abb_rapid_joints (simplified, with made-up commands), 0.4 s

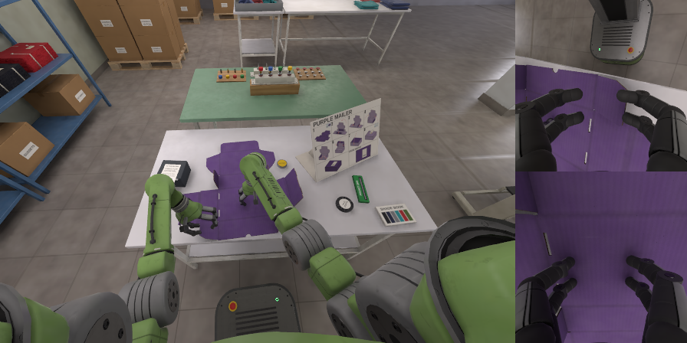R joints -20 -3 60 35 36 -112 -35, 513 -43 17, 1 0 -100, -2 100 0, 74, tips 19 -46 147, 18 45 146, -18 46 147, -18 -47 147. L joints 9 -32 86 38 74 -137 -39, 391 156 55, -22 -39 -89, -11 92 -37, 43, tips 18 27 130, 18 -32 131, -18 -32 130, -18 39 131. Torso joints 715. Base. Head -7 53. Camera 102 -7 774, 60 -7 -80, -12 -99 0
T_ROB_R: MoveAbsJ [-19.6,-3.1,60.2,35.0,36.5,-111.9,-34.8], v10, fine, tool0;
T_ROB_R: g_MoveTo 74.3;
T_ROB_R: Set_thumb [18.5,-45.6,146.7];
T_ROB_R: Set_index [18.4,44.6,146.3];
T_ROB_R: Set_middle [-18.4,45.9,146.6];
T_ROB_R: Set_ring [-18.4,-47.2,146.7];
T_ROB_L: MoveAbsJ [8.5,-32.5,85.8,38.0,73.6,-137.4,-39.0], v10, fine, tool0;
T_ROB_L: g_MoveTo 42.8;
T_ROB_L: Set_thumb [18.3,27.0,129.9];
T_ROB_L: Set_index [18.4,-31.8,130.8];
T_ROB_L: Set_middle [-18.4,-31.6,130.1];
T_ROB_L: Set_ring [-18.4,38.6,131.0];
Set_torso [715.3];
Set_base [0.0,0.0,0.0];
Set_head [-7.1,53.1];

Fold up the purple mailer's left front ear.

T_ROB_R: MoveAbsJ [-19.8,-2.5,58.4,35.4,36.2,-111.5,-34.2], v30, fine, tool0;
T_ROB_R: g_MoveTo 81.8;
T_ROB_R: Set_thumb [18.4,-45.8,146.9];
T_ROB_R: Set_index [18.4,52.6,148.3];
T_ROB_R: Set_middle [-18.4,46.6,146.8];
T_ROB_R: Set_ring [-18.4,-37.7,147.6];
T_ROB_L: MoveAbsJ [10.7,-28.1,86.5,32.1,93.4,-147.0,-28.3], v150, fine, tool0;
T_ROB_L: g_MoveTo 47.8;
T_ROB_L: Set_thumb [18.3,31.8,130.9];
T_ROB_L: Set_index [18.4,-32.1,130.3];
T_ROB_L: Set_middle [-18.4,-31.8,130.2];
T_ROB_L: Set_ring [-18.4,21.6,128.7];
Set_torso [709.9];
Set_base [-0.1,-0.1,0.0];
